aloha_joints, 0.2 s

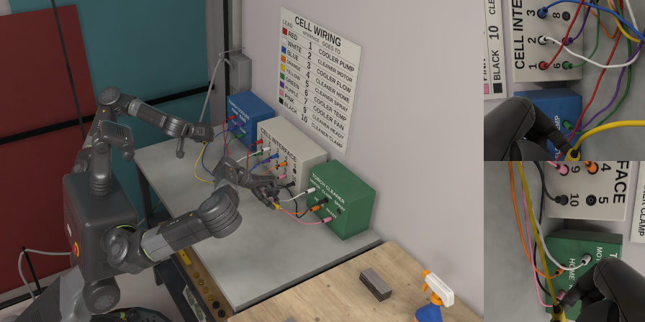R joints 141 32 -121 108 64 -77 36, 582 -209 122, 26 -68 -68, 92 39 -5, 1, tips 15 37 124, 16 61 126, 7 44 63, -10 42 56, -22 41 51. L joints 138 48 -112 119 59 -80 30, 545 257 130, 32 63 -71, -89 45 1, 2, tips 14 -33 124, 16 -56 126, 7 -45 63, -10 -43 56, -22 -42 51. Torso joints 172. Base. Camera -131 -1243 1215, 40 70 -59, 87 -49 0
[2.417, 0.845, -1.957, 2.079, 1.036, -1.395, 0.516, 0.02, 0.014, -0.033, 0.124, 0.016, -0.056, 0.126, 0.007, -0.045, 0.063, -0.010, -0.043, 0.056, -0.022, -0.042, 0.051, 2.459, 0.553, -2.108, 1.877, 1.123, -1.345, 0.636, 0.01, 0.015, 0.037, 0.124, 0.016, 0.061, 0.126, 0.007, 0.044, 0.063, -0.010, 0.042, 0.056, -0.022, 0.041, 0.051, 0.172, 0.000, 0.000, 0.000]

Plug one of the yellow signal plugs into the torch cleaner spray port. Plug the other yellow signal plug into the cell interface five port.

[2.374, 0.741, -1.923, 2.005, 1.044, -1.280, 0.460, 0.00, 0.022, -0.064, 0.111, 0.022, -0.027, 0.111, 0.007, -0.044, 0.063, -0.010, -0.043, 0.056, -0.021, -0.041, 0.051, 2.465, 0.671, -2.111, 1.868, 1.108, -1.182, 0.414, 0.00, 0.017, 0.055, 0.118, 0.019, 0.042, 0.119, 0.007, 0.045, 0.063, -0.010, 0.044, 0.056, -0.021, 0.041, 0.051, 0.172, 0.000, 0.000, 0.000]
